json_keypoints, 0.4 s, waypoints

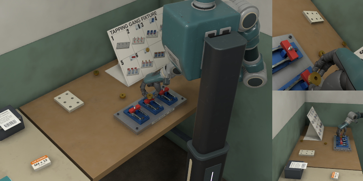R 304 59 84, 4 5 -100, 69 72 6, 23, tips 15 29 124, 24 67 125, 6 66 125, -10 43 56, -22 42 51. Base. Camera -883 628 1159, 72 -30 -62, -39 -92 0
{"arm": {"points": [299.4, 53.4, 203.4, 289.4, 44.2, 82.3, 318.9, 74.7, 85.0], "thumb": [15.5, 28.8, 124.0], "index": [24.2, 66.7, 125.0], "middle": [5.8, 65.8, 124.9], "ring": [-10.0, 43.2, 55.9], "little": [-21.7, 41.5, 51.1]}, "base": [0.0, 0.0, 0.000]}

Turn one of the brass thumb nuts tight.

{"arm": {"points": [296.7, 60.8, 203.4, 290.8, 61.4, 82.8, 317.4, 57.5, 84.5], "thumb": [16.7, 47.8, 117.9], "index": [22.0, 58.3, 123.0], "middle": [5.7, 57.5, 122.0], "ring": [-10.3, 42.7, 55.8], "little": [-21.2, 41.3, 51.4]}, "base": [-0.5, 0.7, 0.000]}
